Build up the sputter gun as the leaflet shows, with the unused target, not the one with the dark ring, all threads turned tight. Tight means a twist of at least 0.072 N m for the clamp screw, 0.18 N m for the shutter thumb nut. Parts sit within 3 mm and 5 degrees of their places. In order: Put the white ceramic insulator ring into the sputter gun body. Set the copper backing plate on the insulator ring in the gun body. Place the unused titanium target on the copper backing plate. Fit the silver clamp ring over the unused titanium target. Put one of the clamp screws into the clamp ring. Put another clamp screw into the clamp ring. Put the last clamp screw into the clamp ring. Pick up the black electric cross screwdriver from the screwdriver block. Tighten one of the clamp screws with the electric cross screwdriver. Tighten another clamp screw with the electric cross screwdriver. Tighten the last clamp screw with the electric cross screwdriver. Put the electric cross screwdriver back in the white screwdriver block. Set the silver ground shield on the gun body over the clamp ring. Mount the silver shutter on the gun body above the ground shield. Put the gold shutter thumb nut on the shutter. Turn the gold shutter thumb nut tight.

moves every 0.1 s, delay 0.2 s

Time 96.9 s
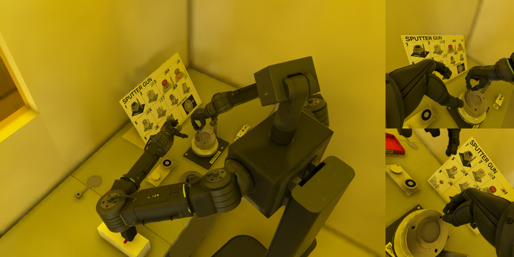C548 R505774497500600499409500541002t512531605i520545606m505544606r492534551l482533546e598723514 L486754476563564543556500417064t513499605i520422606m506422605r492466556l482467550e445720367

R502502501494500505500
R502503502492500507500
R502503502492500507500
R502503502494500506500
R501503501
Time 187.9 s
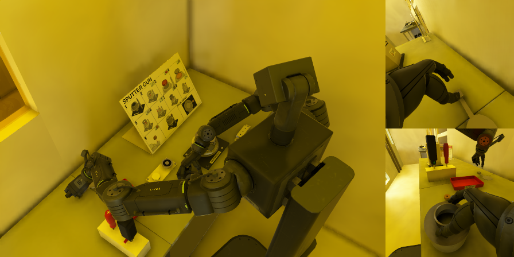C548 R498794443517576438404499473067t513500605i519578605m506580605r492534555l483532550e577737505 L380795432470591527567500574036t512485604i520437605m505436605r492467556l482467550e447725379

Rt500505500i500495500
Ri500495500m499495500
Rt500499500i501500500m499495500
Rm499495500
Rt500501500m499500500
Rt501514500i499493500m499494499r500500499
Rt501527497i499487499m499488498r500500497l500500498
Rt502535493i498482498m499483496
R502498500m499483497
R501491500i499482498m499482497r500500498l501500498e497491504
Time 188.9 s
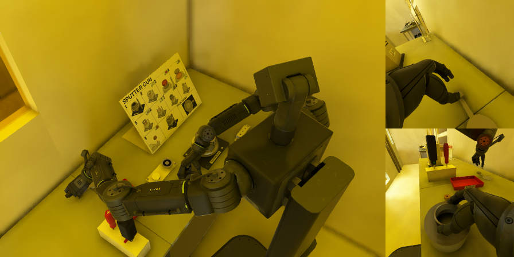C548 R498794443517576438404499473054t513506605i520572605m506573605r492534555l483532549e577737505 L380795432470591527567500574036t512485604i520437605m505436605r492467556l482467550e447725379

R501483500r500500498e497486507
R501478500t503533492r500500498l501501498e497484508
R502478499e499487506
R502484499r500500498l500500498e500492504 L502498499
Re500497501
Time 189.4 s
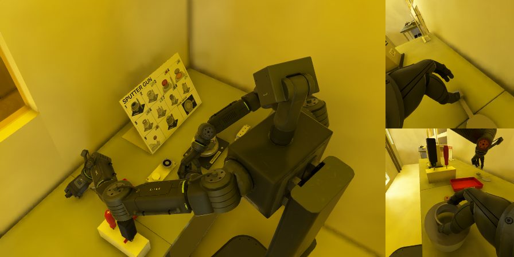C548 R498791443517576438404499473052t512507605i520571605m505573605r492534551l483533546e577733507 L380795432470592527567500574036t512485604i520437605m505436605r492467556l482467550e447725379

hold
Rr499501498l500501499
hold
hold
hold
R501486500
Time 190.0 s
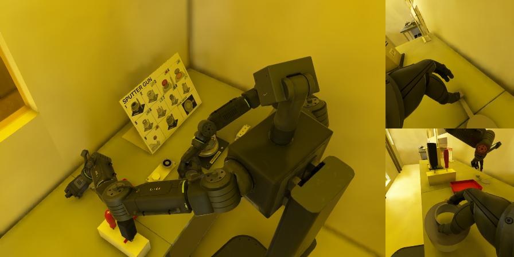C548 R498787443517576438404500473052t512507604i520571605m505573605r491535548l482534544e577731508 L380795432470591527567500574036t512485604i520437605m505436605r492467556l482467550e447724379

R501472501r500501499l500501499
R502455504501500500500
R505446509
R509447522
R514455537e526475514
R518466550500500500500
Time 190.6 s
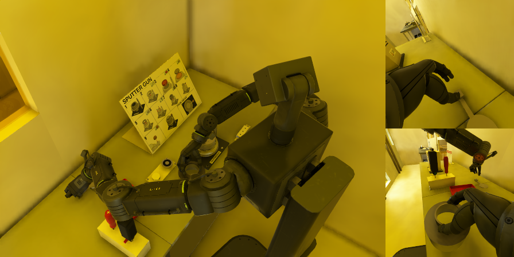C548 R498775444517577438404500473052t512507604i520571605m505573605r492535547l482535543e578724511 L380795432470591527567500574036t512485604i520437605m505436605r492467556l482467550e447724379

R520474558
R520479561
R521481562500499501500
R521482562
R520484562e522492502
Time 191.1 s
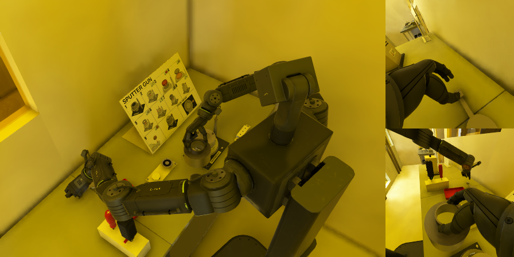C548 R504761464516577439403500474052t512507604i520571605m505573605r492535547l482535543e591716516 L380795432470591527567500574036t512485604i520437605m505436605r492467556l482467550e447725379

R519493556501500500500
R516505547
R511516530
R506521515t504533492i498482497r500501500
R502516504
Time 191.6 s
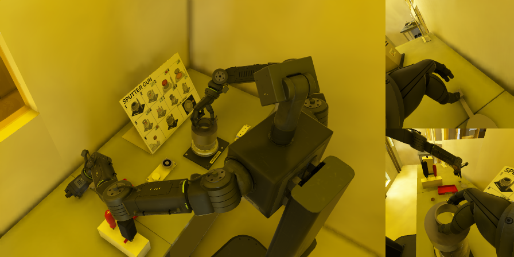C548 R512757488516578439404499474052t512507604i520571605m505573605r492535547l482535543e600714516 L381795432470591527567500574036t512485604i520437605m505436605r492467556l482467550e447725378

R501508500
R501502499
hold
hold
hold
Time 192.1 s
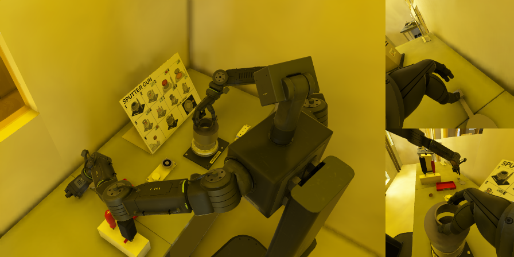C548 R513763492516578439404499473052t512507604i520571605m505572605r492536547l482535543e600717516 L380795432470591527567500574036t512485604i520437605m505436605r492467556l482467550e447725378

hold
R500502500501500500500
R500505500
R500508500
R500510499501500500500
R501515499
R501520499
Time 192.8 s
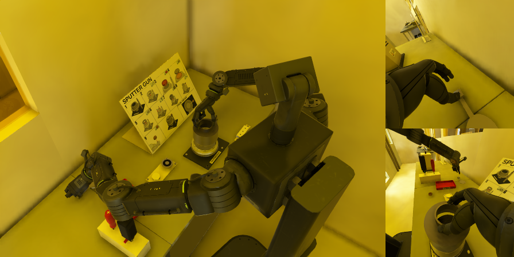C548 R513765492516578440404500473052t512507604i520571605m505572605r492536547l482535543e600718516 L380795432470591527567500574036t512485604i520437605m505436605r492467556l482467550e447725378

R501523499e495510497
R501523499e494510497
R501519499e494507498
R501513500
R501507499
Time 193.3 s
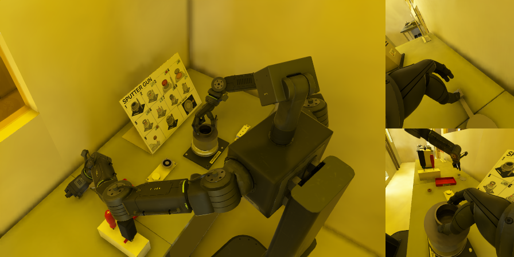C548 R513773492516579440404500473052t512507604i520571605m505572605r492536547l482535543e599721515 L380795432470591527567500574036t512485604i520437605m505436605r492467556l482467550e447725378

hold
R501500499
hold
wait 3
Rt502518499i499491500m500491499
Rt500499500i500499500m500499500
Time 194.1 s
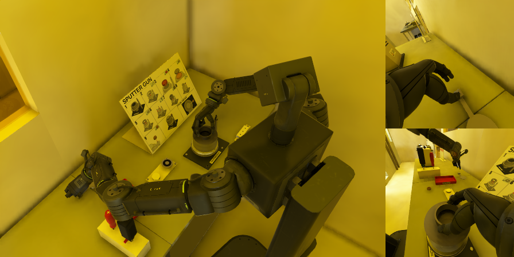C548 R513776492516579441404500473052t512507604i520571605m505572605r492536547l482535543e598722514 L380795432470591527567500574036t512485604i520437605m505436605r492467556l482467550e447725379

Ri500501500m500501500
Rt500499500i500502500m500502500
Rt500499500i500502500m500502500
Rt501499500i500503500m500503500
Rt501492499i500508500m500508500r500498502l500500502
Rt501489500i500512500m500513500r500498503l500499503
Ri500510500r500498506l500498505
Rt500496500m500505500l500499503
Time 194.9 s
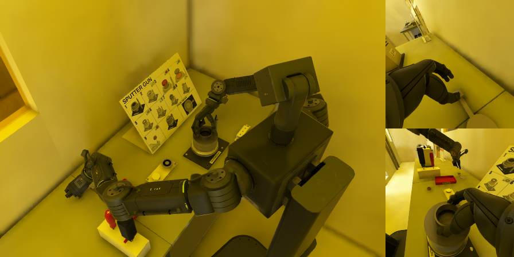C548 R513776492516579441404500473060t512503604i520575605m505576605r492536547l482535543e598722514 L381795432470591527567500574036t512485604i520437605m505436605r492467556l482467550e447725379

Rm500499500l500500503
Ri500499500m500499500r500500502l500500502
Rm500499500r500500502
hold
Rl501500501
hold
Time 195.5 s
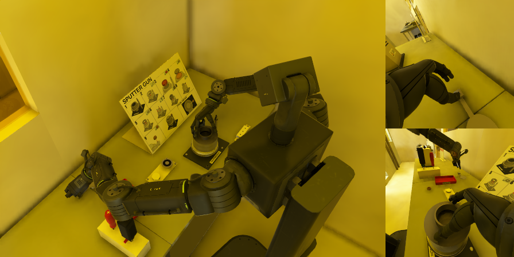C548 R513776492516579441404500473080t513493604i520585605m505586605r492534555l482533549e598722514 L380795432470591527567500574036t512485604i520437605m505436605r492467556l482467550e447725379

hold
L502511500500495500500
L503522500500492500500
L503530501500489500500
L502529501500490501500
L500525502
L499519502
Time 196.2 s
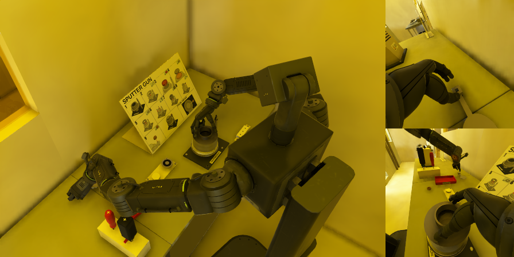C548 R513776492516579441404500473080t513493604i520585605m505586605r492534555l482533550e598722514 L381802432468592524560500580036t512485604i520437605m505436605r492467556l482467550e449728384

L499511501500499500500
hold
hold
Lt500497500i500502500m500502500
Lt500495500i500504500m500504500
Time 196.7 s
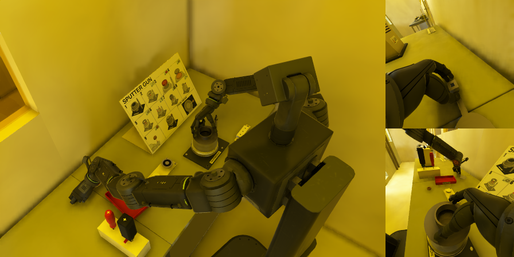C548 R513776492516579441404500473080t513493604i520585605m505586605r492534555l482533550e598722514 L380808433467592523557500582036t513485604i520437605m505436605r492467556l482467550e453733392

Li500504500
Lt500496500i500504500m500504500
Lt500496500i500504500m500504500
Li500504500m500504500
Lt499496500i500504500m500504500
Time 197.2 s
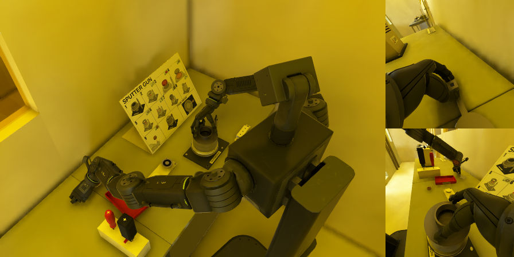C548 R513776492516579441404500473080t513493604i520585605m505586605r492534555l482533550e598722514 L380808433467591523557500582027t513481604i520442605m505440605r492467556l482467550e453733393

Lt499496500i500504500m500504500
Lt499496500i500499500m500504500
Lt499495500m500499500
Lt500493498i499504499m500502499r500499499
Lt501486495i499509498m500506497r500500498l500500498
L501498499t501481493i498512497m500511496r500500497
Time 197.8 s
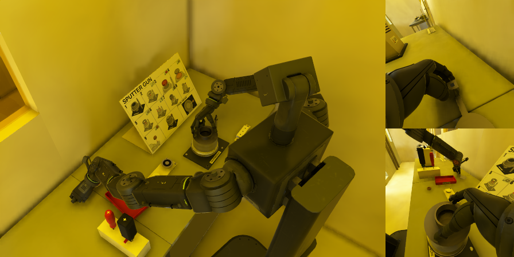C548 R513776492516579441404500473080t513493604i520585605m505586605r492534555l482533550e598722514 L380808433467591523557500582020t513477605i520444605m505444605r492467556l482467550e453733393

L501490499t501484495i499509498m500509497
L501482499t500488496i499507498m500507498r500500498l501500498
L502477499r500500498
L502479498t501487496r500500498l501499498
L502486499i499506498m499506498r500500498l500500498
L501492499t502486496r500500498l500500498
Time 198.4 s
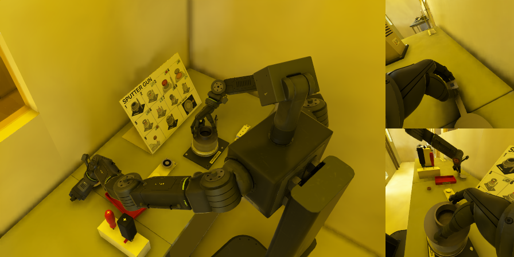C548 R513776492516579441404500473080t513493604i520585605m505586605r492534555l482533550e598722514 L380804433467591523557500582017t513476604i520446605m505446605r492467552l483467547e451731390

Lr500500498l500500498
Lr500499498
Ll500499499
hold
hold
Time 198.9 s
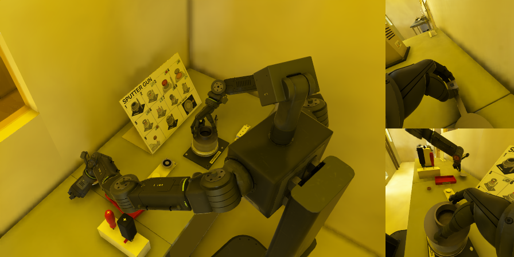C548 R513776492516579441404500473080t513493604i520585605m505586605r492534555l482533550e598722514 L380801433467591523557500582017t513476604i520446605m505446605r492466548l482466544e450729387

R500489506 L505494501500504500500r500499499l500499499
R499478512t500504500i500497500m500498500 L509489502500510500500
R502467520499504501500t500509500i500491500m500492500 L515483504500516500500e489485472
R507464523499509502500t500513500i500488500m500489500 L519479504501520500500r499499499
R514465524498515503500t500512500i500489500m500489500 L522476504501523500500t503483495i499507498m500507497
R520468524498519503500t500511500i500490500m500488500 L523475504501524500500t503481494i499508498m500508497
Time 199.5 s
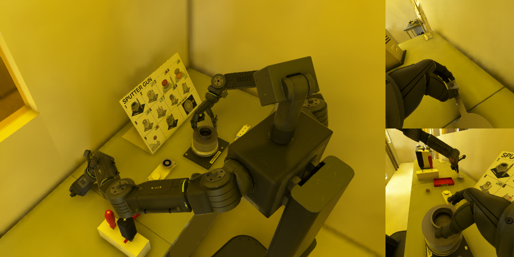C548 R512769496515579440403499475069t513499605i520579606m505581605r492534555l482533550e598720515 L383797434469591526566500575017t513476604i520446605m505446605r492465547l482465543e448727382

R525473525497522503500t500506500i500495500m500495500e543484497 L523474505500525500500t503481493i499509497m500509496r500499500
R529480528497523503500t500504500i500496500m500495500 L522475505500525500500
R535490532497523503500t500505500 L522475506500525500500
R541500536497522503500t501513498i499494499m500494498r500500498l500500499 L523476506500525500500
R547508538497522503500t500502500i500498500m500498500r500500501l500500501 L526477507500525500500
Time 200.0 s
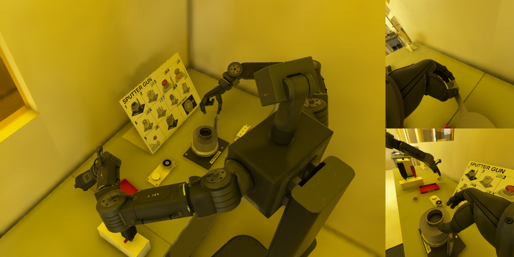C548 R520758507493577436400495504045t513511605i520568605m505569606r492534555l482533550e614714515 L392787437480591535587501549017t514475604i520446605m505446604r491464547l482465543e445720367

R549513540498521503500t500497500i500501500r500500501 L530477507500525500500
R549515539498520503500r500500501l500500501 L534479508501525499500
R546516536498519503500m500501500 L538480508500525499500
R538513529498516502500t500498500 L542482508500525499500
R528509522499512502500 L544482509500524500500
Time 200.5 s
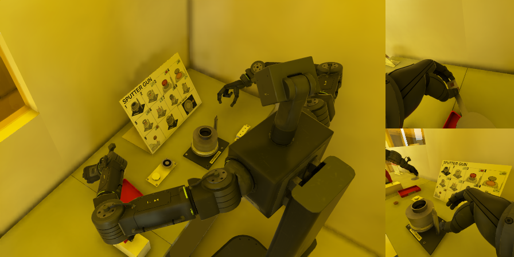C548 R538761524471574439406491534041t513513604i520566605m505566605r492534556l482533550e633711508 L404778440493591540599501515017t514475604i520446605m505446604r492464547l482465543e445714356

R517505512 L545483509501524500500e502490486
R508502505 L545483510501525500500e501488489
L545483509500525500500e501490491
L545483509500525499500
L546483509500525499500
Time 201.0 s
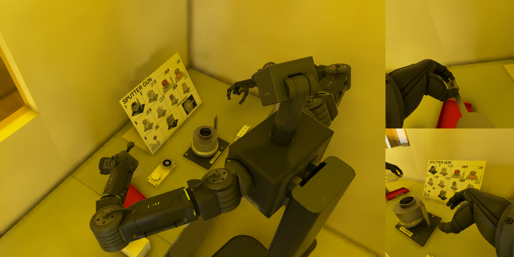C548 R547765531461572443412489546042t513512604i520567605m505567605r492534556l482533550e640710504 L422771444507591540598501481017t514475604i520446605m505446604r492464547l482465543e446710349

L546483510500525499500
L546483511500525500500
L546484512500525500500
L546485514500525500500
L545486517500525500500t501482494
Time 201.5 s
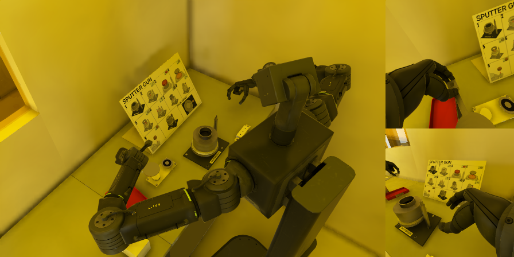C548 R547765531461572443412490546042t513512604i520567605m505567605r492534556l482533550e640710504 L441764448520592535585501448017t514475604i520446605m505446604r492464547l482465543e446708347

L545488520500525499500e494497520
L545489523500525499500e493496527
L545492526500524500500e492496532
R500500499 L545493528500524500500
L545494530500524500500
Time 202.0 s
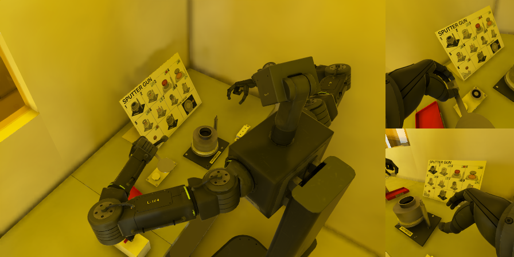C548 R547765531461572443412490546042t513512604i520567605m505567605r492534556l482533550e640710504 L460759456531592526562501421017t513475604i520446605m505446604r492464547l482465543e444706353

L545494530500525500500
L544494530500525500500
L545494530500524500500
L545494531500524500500e503495552
L545494531500524500500e505495551
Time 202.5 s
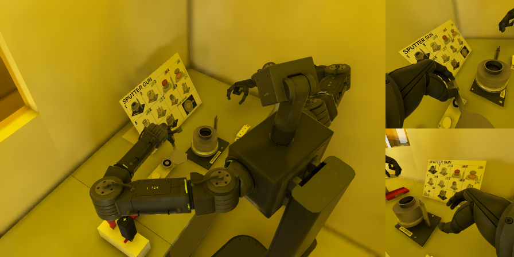C548 R547765531461572443412490546042t513512604i520567605m505567605r492534556l482533550e640710504 L479757469537592513531501405017t513476604i520446605m505446604r492464547l482465543e442706369

L545494531501524500500e509495553
L544495532501524500500e512499552
L544497534501524500500e517500556
L544499536500524500500e522504558
L544501539500524500500e528511559
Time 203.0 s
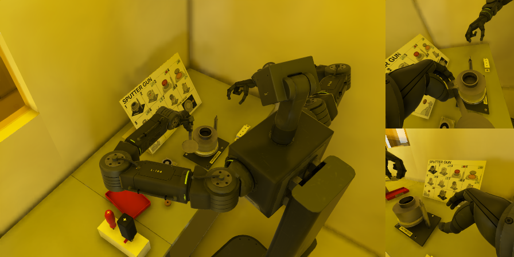C548 R547765531461572443412490546042t513512604i520567605m505567605r492534556l482533550e640710504 L498755482539592499496501400017t513476604i520446605m505446604r492464547l482465543e444704391

L544503542500524500500e535517560
L543505545500524500500e542520559
L541506545501523500500e548520557
L536507539501520500500e548516550
L529508530501515500500e543513539
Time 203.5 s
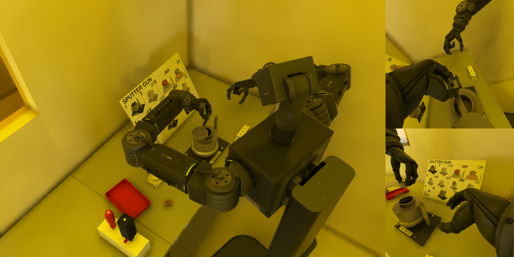C548 R547765531461572443412490546042t513512604i520567605m505567605r492534556l482533550e640710504 L516757500536592485461500408017t513476604i520446605m505446604r492464547l482465543e456708415

L518511518501509501500
L508514507
L502511501
L499506499500500500500
Lt501487496i499506498m500505498
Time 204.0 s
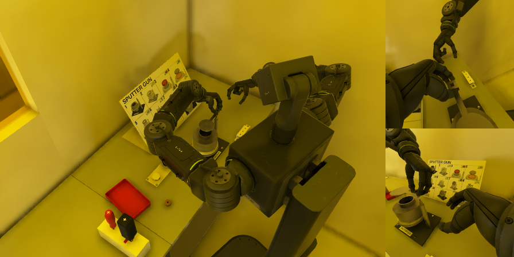C548 R547765531461572443412490546042t513512604i520567605m505567605r492534556l482533550e640710504 L525761510532592479446500416017t513476604i520446605m505446604r492464547l482465543e472714430

L500500499500500500500
hold
hold
hold
hold
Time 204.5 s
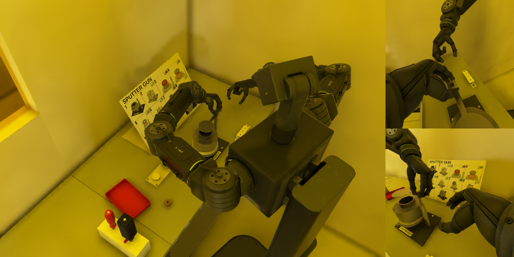C548 R547765531461572443412490546042t513512604i520567605m505567605r492534556l482533550e640710504 L525762510532592479446500416017t513476604i520446605m505446604r492464547l482465543e472715431

hold
R499499498 L500499497
R499498497 L499499497
hold
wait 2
L500499498
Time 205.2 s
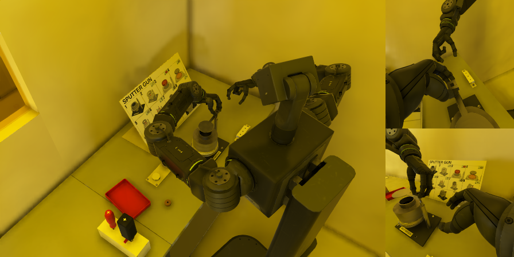C548 R547765531461572443412490546042t513512604i520567605m505567605r492534556l482533550e640710504 L525762510532592479446500416017t513476604i520446605m505446604r492464547l482465543e472715430

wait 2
L500502498499501500500
L500506499
L500510499
L500512499
L500515498
L500517498500499500500
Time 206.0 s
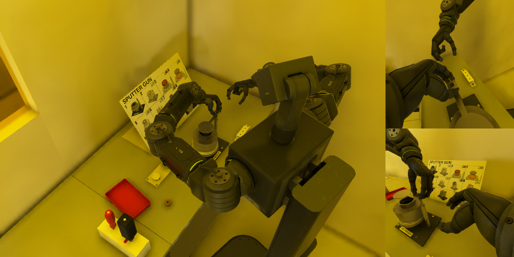C548 R547765531461572443412490546042t513512604i520567605m505567605r492534556l482533550e640710504 L525764510532592478445499417017t513476604i520446605m505446604r492464547l482465543e473716431

L500515498500497500500
L500510498500495500500
L500505498
L500501497500497500500
L500500498
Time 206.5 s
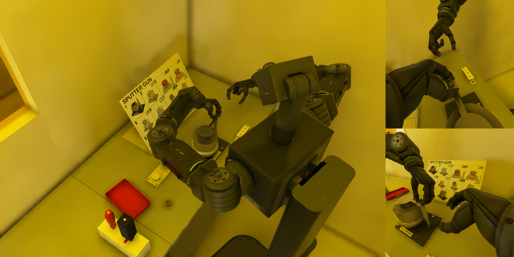C548 R547765531461572443412490546042t513512604i520567605m505567605r492534556l482533550e640710504 L525770510533592478447499415017t513476604i520446605m505445604r492464547l482465543e474720430

Lt503487497i499506499m499507498
hold
hold
hold
Lt501490497i500506498m500505498
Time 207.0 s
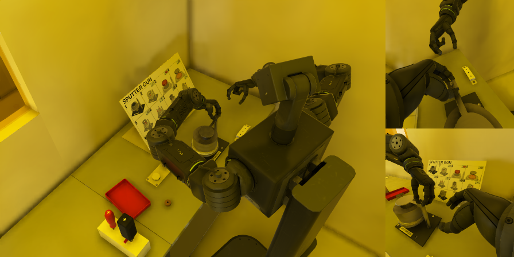C548 R547765531461572443412490546042t513512604i520567605m505567605r492534556l482533550e640710504 L525771510534592479449499414017t513475604i520445605m505445605r492464547l482465543e473720430

Lt500496499i500502499m500502499
Lt500501500i500499500m500499500
Lt500501500m500499500
Lt500502500i500498500m500498500
Lt501502500i500497500m500498500
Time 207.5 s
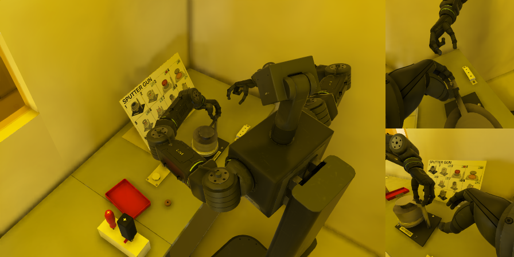C548 R547765531461572443412490546042t513512604i520567605m505567605r492534556l482533550e640710504 L525771510534592479449499414019t513476604i520445605m504445605r492464547l482465543e473720430

Lt501505500i500495500m500495500r500500501l500500501
Lt500507500i500494500m500493500r500502503l500501502
Li500495500m501495500r500501502l501502503
L500499498r500502505l500501504
Lr500500503
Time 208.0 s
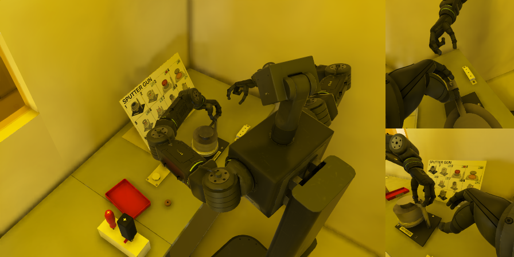C548 R547765531461572443412490546042t513512604i520567605m505567605r492534556l482533550e640710504 L525771510534592479449499414029t514481605i520439605m504439605r492464548l482465543e473720430

Lr500500502l500500502
Lr500500502l500500501
Ll500500501
Ll500500501
Lr500500502l501500501
Ll501500501
hold
Ll500500501
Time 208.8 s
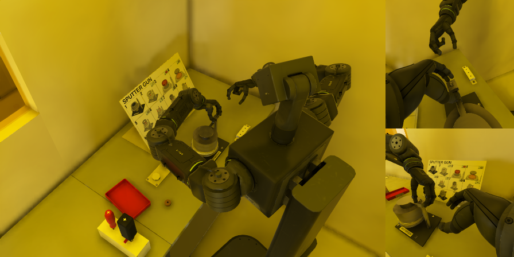C548 R547765531461572443412490546042t513512604i520567605m505567605r492534556l482533550e640710504 L525771510534592479449499414036t513485605i520436605m505437605r492466555l482467549e473720430

R503500501 L498494499
R510502506 L495482501
R515504510 L491472499500499501500
R518505512 L486467491500496502500e482476493
R515504509 L480471477500492504500t500503500i500497500m500497500
R509502505 L474481459500487505500
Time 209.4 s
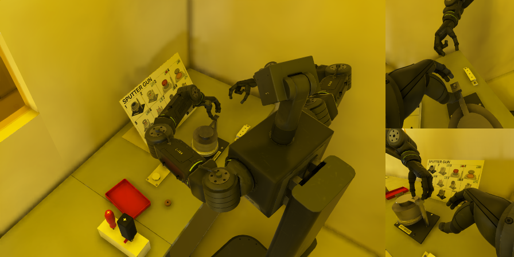C548 R550766533461572443412490546042t513512604i520567605m505567605r492534556l482533550e640710504 L523765510533592479450499414036t513485605i520436605m505437605r492466555l482467550e472718430

L471490446500483507500
L469498437500481507500
R500499498 L470503436500480507500
L470509437500480507500e469483447
L470516439499480507500
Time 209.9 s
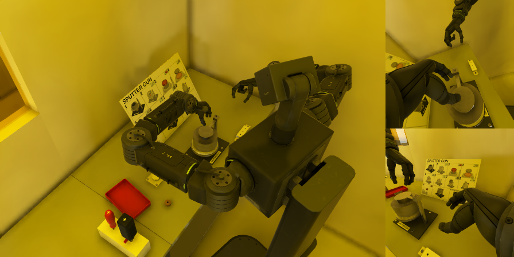C548 R553767536461572443412490546042t513512604i520567605m505567605r492534556l482533550e641710504 L512759493528595487469496405041t513488604i520434605m505434605r492466555l482467550e456706415

L470522441499481507500
L470527442499481507500
L470530443499481508500
L470532444500481508500
L470532445500481508500
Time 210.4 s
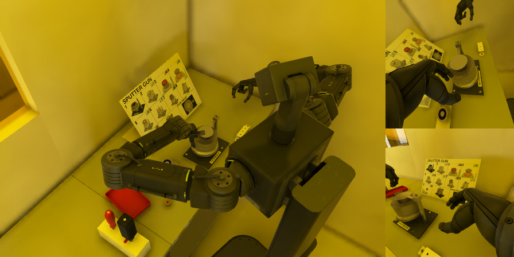C548 R553767536461572443412490546042t513512604i520567605m505567605r492534556l482533550e641711504 L499767469521598494498494400041t513488604i520434605m505434605r492466555l482467550e445704392

L470533445500481508500e499518447
L471533444499481508500
L470532445499481508500
L470532445499481508500
L471533448500482508500
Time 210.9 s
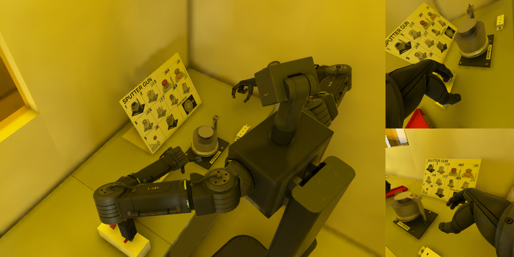C548 R553767536461572443412490546042t513512604i520567605m505567605r492534556l482533550e641711504 L486781447511599499525496403041t513488604i520434605m505434605r492466555l482467550e443712369

L475537452500483507500
L479537460500486506500
L484533471500490504500e506507485
L490523481500494503500
L495513490
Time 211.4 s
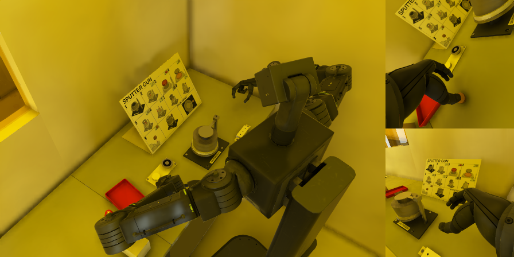C548 R553766536461572443412490546042t513512604i520567605m505567605r492534556l482533550e640711504 L475795427502600500548499412041t513488604i520434605m505434605r492466555l482467550e447718351

hold
hold
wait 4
L500500499500499500500
hold
R501500499
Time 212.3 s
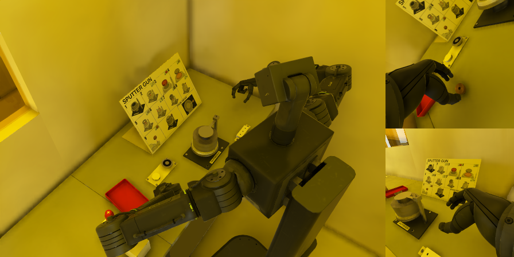C548 R553767536461572443412490546042t513512604i520567605m505567605r492534556l482533550e640711504 L473800424500600500551500414041t513488604i520434605m505434605r492466555l482467550e448719349

hold
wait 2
L501507500
L501514500
L502519500
L501518500
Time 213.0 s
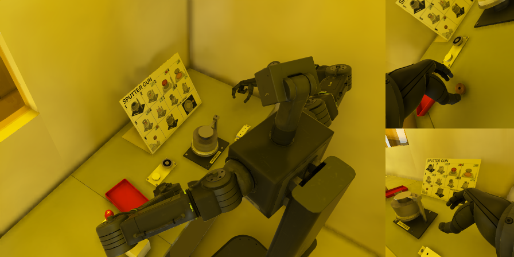C548 R553767536461572443412490546042t513512604i520567605m505567605r492534556l482533550e640711504 L473800424500600500552500415041t513488604i520434605m505434605r492466555l482467550e448719349

L501515499
L500513499
hold
hold
hold
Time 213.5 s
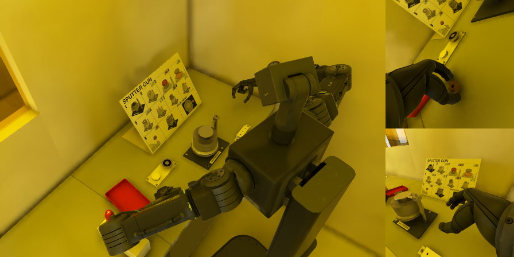C548 R553767536461572443412490546042t513512604i520567605m505567605r492534556l482533550e640711504 L473807424500600500552500415041t513488604i520434605m505434605r492466555l482467550e449723351

Lt500496500i500503500m500502500
Lt500494500i500505500m500505500
Li500505500
Lt500495500i500505500m500505500
Lt500496500i500505500m500505500
Lt500496500i500505500m500505500
